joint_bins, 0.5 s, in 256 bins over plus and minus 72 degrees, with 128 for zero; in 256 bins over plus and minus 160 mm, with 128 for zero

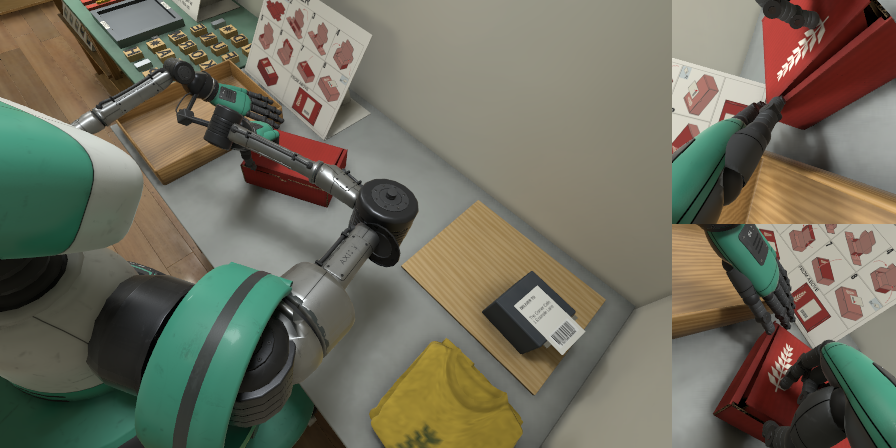R joints 84 24 -84 104 40 -88 82, 516 16 96, 1 0 -100, 100 -4 1, 23, tips 16 21 124, 15 74 125, 7 43 69, -10 41 61, -21 40 55. L joints 66 31 -53 69 77 -60 -57, 653 129 46, 27 7 -96, -27 96 -1, 29, tips 56 -104 74, 26 -143 97, 5 -153 102, -18 -145 97, -40 -123 85. Torso joints 228. Base. Camera 14 -312 734, 51 12 -85, 30 -95 4

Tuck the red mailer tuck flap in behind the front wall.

126 125 132 119 141 127 120 95 128 127 128 128 132 128 128 128 128 128 128 130 128 128 129 128 128 128 128 128 128 128 87 128 128 128 128 128 128 128 128 128 128 128 128 128 128 128 128 128 128 128
